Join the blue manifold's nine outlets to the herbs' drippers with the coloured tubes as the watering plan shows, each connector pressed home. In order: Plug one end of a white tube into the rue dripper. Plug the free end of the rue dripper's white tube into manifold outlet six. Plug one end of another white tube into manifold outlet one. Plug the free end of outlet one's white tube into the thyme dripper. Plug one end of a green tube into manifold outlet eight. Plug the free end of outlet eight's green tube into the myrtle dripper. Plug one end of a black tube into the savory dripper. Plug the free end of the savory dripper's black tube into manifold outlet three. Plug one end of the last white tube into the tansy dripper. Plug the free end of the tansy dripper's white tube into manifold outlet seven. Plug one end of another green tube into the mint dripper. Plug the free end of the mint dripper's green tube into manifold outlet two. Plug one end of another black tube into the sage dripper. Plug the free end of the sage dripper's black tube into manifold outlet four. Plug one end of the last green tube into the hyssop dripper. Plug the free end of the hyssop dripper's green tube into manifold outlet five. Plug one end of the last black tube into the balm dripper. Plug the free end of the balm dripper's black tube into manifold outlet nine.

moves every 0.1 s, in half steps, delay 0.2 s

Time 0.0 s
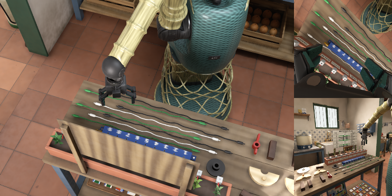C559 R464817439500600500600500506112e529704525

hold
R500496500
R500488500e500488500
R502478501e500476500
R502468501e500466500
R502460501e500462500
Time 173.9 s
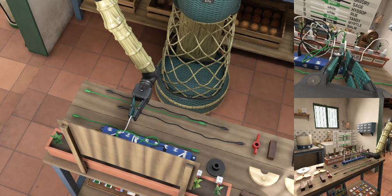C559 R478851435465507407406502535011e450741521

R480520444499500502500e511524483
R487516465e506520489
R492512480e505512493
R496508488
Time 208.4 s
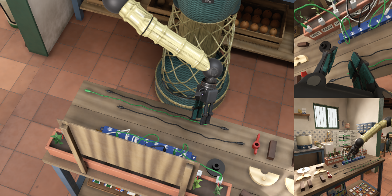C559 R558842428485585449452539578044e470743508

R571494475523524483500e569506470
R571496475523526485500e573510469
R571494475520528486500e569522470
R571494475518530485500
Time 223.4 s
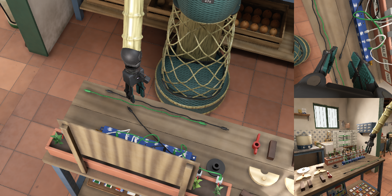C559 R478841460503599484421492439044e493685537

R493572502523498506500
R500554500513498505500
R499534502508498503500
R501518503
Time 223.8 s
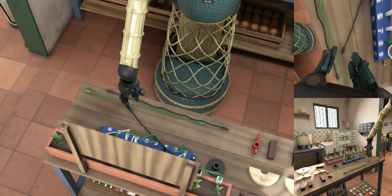C559 R475856461498600501423500436044e499697523

R502510501
hold
R500500500
hold
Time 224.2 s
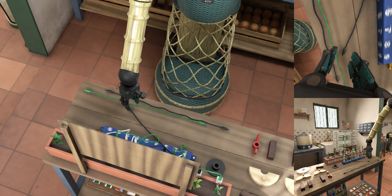C559 R475859461498600503423500436044e500700521

hold
R503516492500502500476
R508534484
R509546480
R509548482500502500500
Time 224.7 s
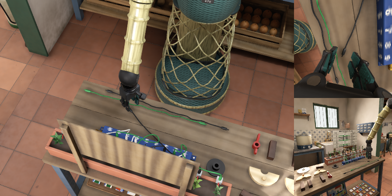C559 R476862459498600503423500437044e500703518

R507540488
R504532495
R503524499
R503520499
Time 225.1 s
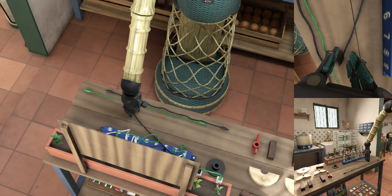C559 R477872457498600503422501437019e501710513

hold
hold
R500504500
hold
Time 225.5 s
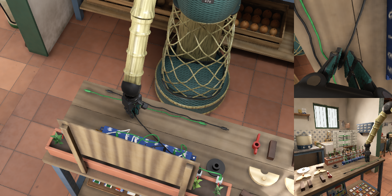C559 R477874457498600503422500437020e500712512

R500504500500500500490
R500504500502500501490
R500504500502500501491
R502504501500500500494
R502504501500500500494
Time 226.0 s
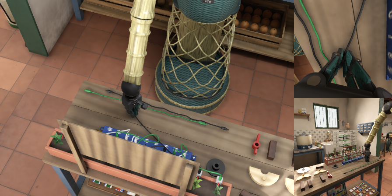C559 R477874457498600503422500437011e501712512

R502502501502500501494
R502498501
R502478501500500500500e496482511
R502454501496502499500
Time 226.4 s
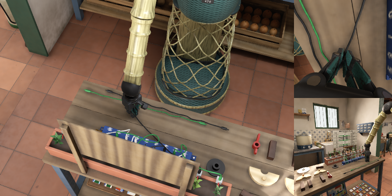C559 R477874457498600503422500437011e501712512

R505438498486508497500
R511436493475512497500
R518444492470514495500
R522454491468516495500
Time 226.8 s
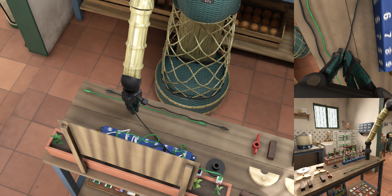C559 R478862456499600493419495442011e499701520

R528462489466516494500
R535468487466516494500
R539474487466516494500
R543480486466516494500
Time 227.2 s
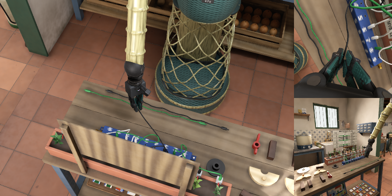C559 R483854454500596471413486453011e494694527

R547488487466516494500
R547492489466516494500e459512508
R547494489466516494500
R548496490466516494500
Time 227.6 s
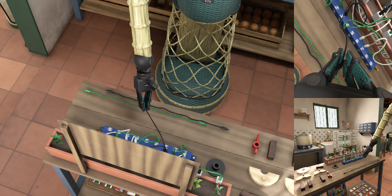C559 R494850450499584445406480471011e485692533

R547498489466516494500
R545500487466516494500e472544473
R545502487466516494500e483550464
R545506482466516494500e491558456
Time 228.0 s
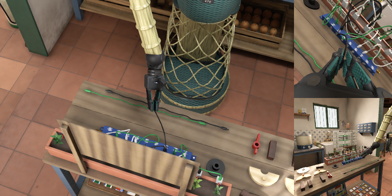C559 R503849448494570429403479487011e479697531

R535512474466516494500e495570449
R522518468466516494500e499580444
R512524462466516494500e499586444
R502526458465516496500e498592446
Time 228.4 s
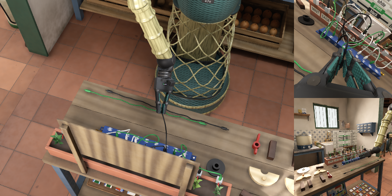C559 R512851443486548413402483506011e478713519

R494526457465516496500e501592451
R491522456465516496500e503588456
R489516455465516496500e506584462
R487512453466516494500e508578467
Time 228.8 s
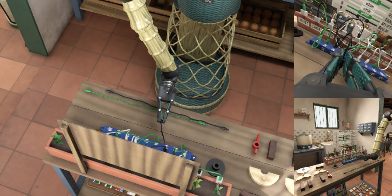C559 R511856434476525406403490522011e478732509

R482510438470514495500e510570472
R479506424477510498500e510558478
R480504420487506500500e507538486
R484502428e507520492
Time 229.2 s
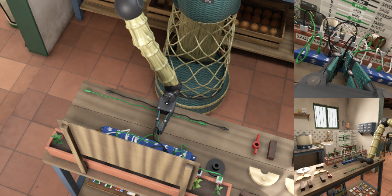C559 R507858420466506406406499534011e480747503

R488500446e506508496
R493498466
R497498480
R498500489
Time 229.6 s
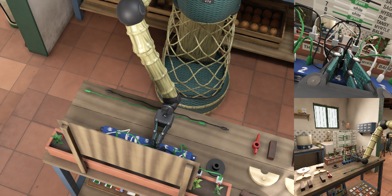C559 R504858408465504406406500535011e481750501

hold
R501500498
hold
hold
R501496509
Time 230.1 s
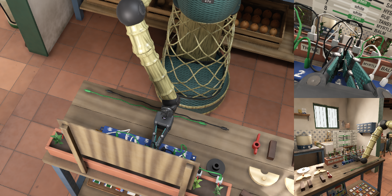C559 R504858406466504406406500534011e481751501

R502494518501500498500
R501496515
R500502506
R499508502
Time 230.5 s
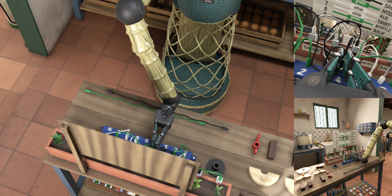C559 R504857409466505406406501534011e480749502

R500512500
R500514500
R500514500
R500510500
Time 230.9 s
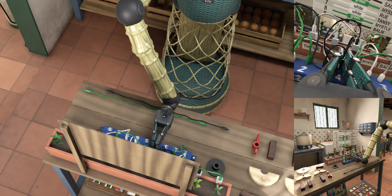C559 R504860409466505406406501534011e480751501

hold
hold
hold
R500510500
R500516500
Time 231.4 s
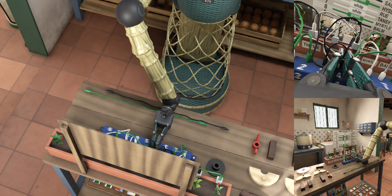C559 R504861409465504406406500535011e480752501

R500520500e508510495
R500522500
hold
hold
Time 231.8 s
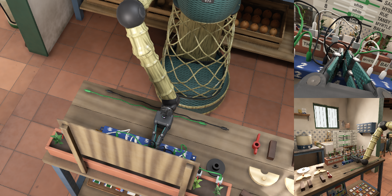C559 R504862409466503406406501534011e481754501

R501506498
R501500498
hold
hold
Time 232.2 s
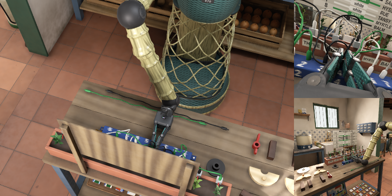C559 R504863409466504406406500535011e481754500

R500500500502500501533
hold
hold
R503498499
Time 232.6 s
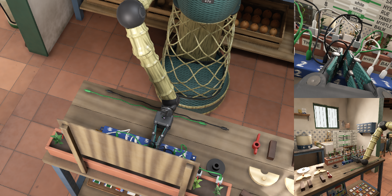C559 R504863409465505406406500535034e481753501

hold
hold
R506500513
R513496535
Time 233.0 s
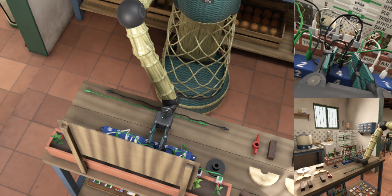C559 R504863409465505406406500535044e481753501

R520492556504498501500
R527488572512494507500e503460510
R526484569519492511500e510442512
R521480553526490516500e513428517
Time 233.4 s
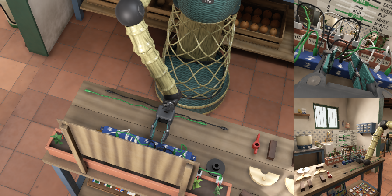C559 R508861420467509406405497532044e480748502

R515476540531488515500e517416523
R514472537532488516500e515412529
R514466537533488514500e515408535
R513460539533486514500e518404543
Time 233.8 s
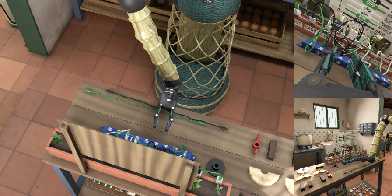C559 R512857430473523406404482523044e483736505

R510456542533486514500e518398549
R504454546532488512500e518400556
R487460548533486510500e511404564
R461472548534486511500e497416567
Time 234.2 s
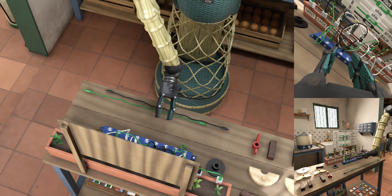C559 R514848439479542412406468507044e486715514

R442482543534484511500e487428565
R428492540533484508500e482442561
R422496539533484508500
R420496539533482508500
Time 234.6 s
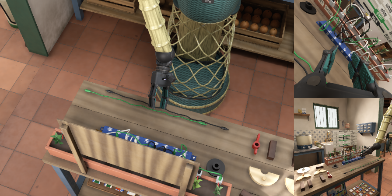C559 R503843450486563424409461485044e484694531

R417496540531482507500
R415496541531480507500
R413496540531480507500
R410494542531480507500
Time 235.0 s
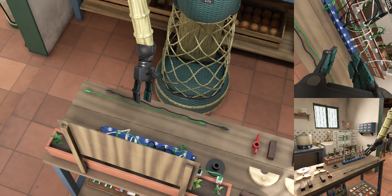C559 R485842459492579439416462462044e478687543

R409496545530478507500
R405496544530476507500
R402496545528476504500
R403494543528476506500e470500525
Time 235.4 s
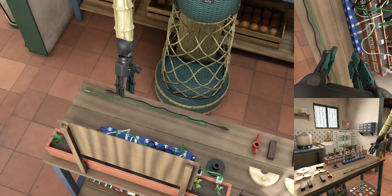C559 R465841469497590457426469441044e474683551

R402496545528476506500e470504519
R402496545525476507500
R402496545523476506500
R402496545523474506500
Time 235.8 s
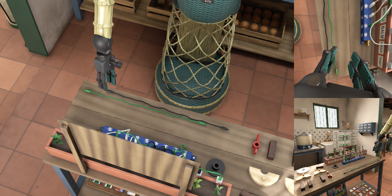C559 R443840479500597475440480423044e465684557

R408508543523474506500
R419534536523474506500e468536482
R442558525521478508500e473546463
R470572512517482506500
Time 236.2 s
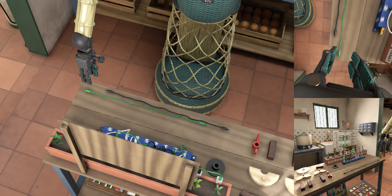C559 R424843489500600492457493410044e457689557

R493564502511486504500
R500546500505492504500
R502526501
R502514501
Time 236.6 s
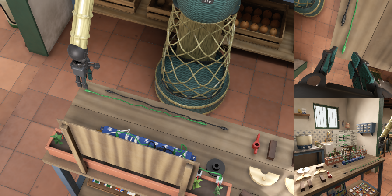C559 R419857490497600501467500406044e455698548

R503506499500500500500
R503502499
hold
hold
